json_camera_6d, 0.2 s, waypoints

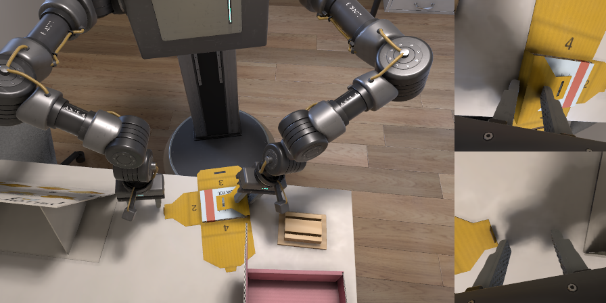R -214 137 953, -7 53 85, -99 6 -12, 55. L 46 121 949, -38 52 77, -92 -10 -38, 29. Base. Camera 905, -5 -51 -86
{"right": {"position": [-0.214, 0.137, 0.953], "rotation": [0.110, 0.848, -0.519, -0.991, 0.057, -0.117], "gripper": 0.055}, "left": {"position": [0.046, 0.121, 0.949], "rotation": [0.121, 0.849, -0.514, -0.918, -0.102, -0.384], "gripper": 0.029}, "base": [0.000, 0.000, 0.000]}

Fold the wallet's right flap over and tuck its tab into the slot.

{"right": {"position": [-0.212, 0.138, 0.965], "rotation": [0.110, 0.848, -0.518, -0.991, 0.057, -0.117], "gripper": 0.055}, "left": {"position": [0.047, 0.123, 0.952], "rotation": [0.121, 0.851, -0.512, -0.917, -0.101, -0.385], "gripper": 0.029}, "base": [0.000, 0.000, 0.000]}
